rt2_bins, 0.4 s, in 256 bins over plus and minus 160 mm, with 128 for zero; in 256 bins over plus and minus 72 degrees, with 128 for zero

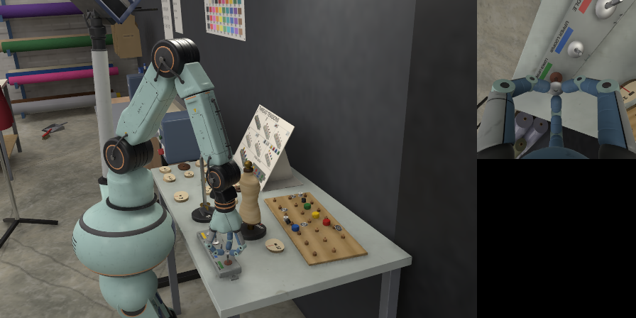R 212 -296 57, -1 0 -100, 100 1 -1, 20, tips 0 -19 132, 16 8 132, -15 8 132. Base. Camera -127 -1374 782, 32 88 -35, 93 -35 -5

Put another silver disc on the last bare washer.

0 128 128 124 128 128 128 246 128 128 128 128 128 128 128 128 128 128 128 128
